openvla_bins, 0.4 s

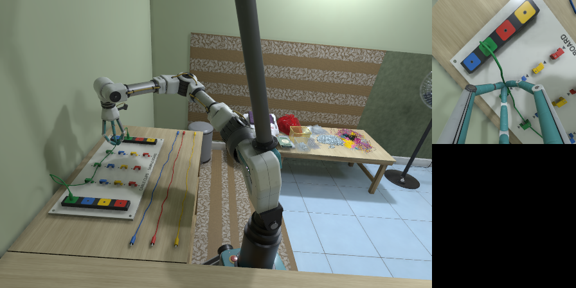R -495 -8 1294, -8 80 60, 31 59 -75, 0, tips 0 -4 200, 8 6 201, -5 3 201. Base. Camera 732, 8 -87 -49

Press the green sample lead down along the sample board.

128 145 142 114 116 122 7 128 128 128 128 128 128 128 128 128 128 128 128
